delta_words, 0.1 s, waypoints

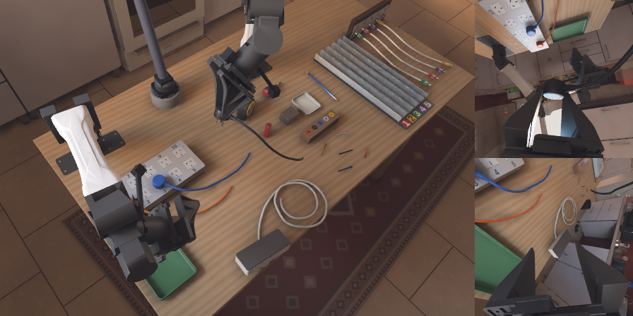R -70 781 349, 68 66 31, 64 -75 19, 75. L 9 657 545, -64 56 -52, 38 -36 -85, 36. Camera 1761, 5 84 54, 100 -6 0

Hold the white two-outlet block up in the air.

R right 39 up 10 near 11 tipaway 13 cw 10 tipleft 3 L right 29 up 4 away 12 tipaway 3 tipleft 1 close 10
